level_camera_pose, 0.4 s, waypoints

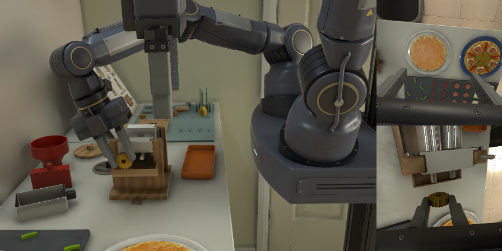R -153 341 745, 35 94 -1, 94 -35 -4, 32. L -30 124 459, 0 100 0, -4 0 -100, 110. Base. Camera 1304, -1 34 94, 100 4 0
R462585436535594499594465496032 L493531365500600500496500400110 B500500500

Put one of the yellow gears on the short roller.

R461588440535594498594465496028 L493531365500600500495500400110
